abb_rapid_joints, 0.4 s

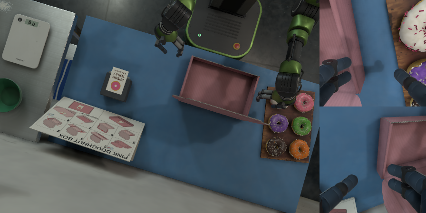R joints 10 -2 127 -17 -101 -102, 489 -268 189, 33 34 -88, -11 94 32, 43, tips 0 -30 145, 12 29 147, -12 29 146. L joints -5 9 100 -30 -93 -97, 565 211 103, 18 -19 -96, 20 97 -15, 61, tips 0 40 145, 12 -39 147, -12 -38 147. Torso joints 679. Base. Camera 768 -239 1377, -3 -1 -100, -29 96 0
T_ROB_R: MoveAbsJ [10.0,-1.6,126.6,-16.6,-101.1,-102.4], vmax, fine, tool0;
T_ROB_R: g_MoveTo 42.7;
T_ROB_R: Set_thumb [0.0,-30.3,145.1];
T_ROB_R: Set_index [11.5,29.4,146.7];
T_ROB_R: Set_middle [-11.5,29.5,146.5];
T_ROB_L: MoveAbsJ [-4.8,8.5,100.4,-30.0,-93.1,-97.3], vmax, fine, tool0;
T_ROB_L: g_MoveTo 61.1;
T_ROB_L: Set_thumb [0.0,39.7,145.3];
T_ROB_L: Set_index [11.5,-38.6,146.6];
T_ROB_L: Set_middle [-11.5,-38.4,146.6];
Set_torso [678.6];
Set_base [0.0,0.0,0.0];

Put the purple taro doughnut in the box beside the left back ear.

T_ROB_R: MoveAbsJ [20.9,-3.5,135.4,-6.9,-102.9,-110.7], vmax, fine, tool0;
T_ROB_R: g_MoveTo 42.8;
T_ROB_R: Set_thumb [0.0,-30.6,145.2];
T_ROB_R: Set_index [11.5,29.5,146.7];
T_ROB_L: MoveAbsJ [-2.4,8.5,100.4,-28.9,-87.0,-106.7], vmax, fine, tool0;
T_ROB_L: g_MoveTo 74.4;
T_ROB_L: Set_thumb [0.0,46.8,145.3];
T_ROB_L: Set_index [11.5,-45.7,146.6];
T_ROB_L: Set_middle [-11.5,-45.5,146.6];
Set_base [0.0,0.1,0.0];
